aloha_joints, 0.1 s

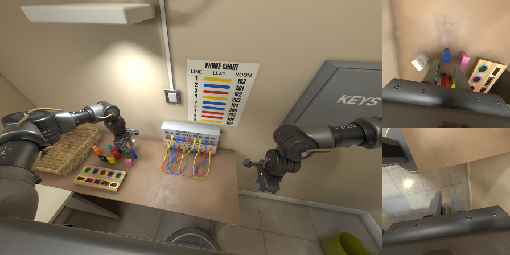R joints 95 37 -119 132 -68 -14 94, 374 -253 996, 0 0 -100, 100 -5 0, 22. L joints 76 48 -99 72 -69 -3 23, 546 448 917, 0 0 -100, -100 3 0, 36. Torso joints 874. Base. Camera 131 10 1571, 69 9 -72, 12 -99 0
[1.328, 0.831, -1.725, 1.257, -1.198, -0.051, 0.395, 0.32, 1.658, 0.649, -2.070, 2.307, -1.186, -0.238, 1.643, 0.20, 0.874, 0.000, 0.000, 0.000]

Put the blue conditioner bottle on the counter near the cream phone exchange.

[1.291, 0.807, -1.734, 1.217, -1.161, -0.061, 0.372, 0.32, 1.658, 0.650, -2.070, 2.307, -1.186, -0.239, 1.642, 0.20, 0.874, 0.000, 0.000, 0.000]
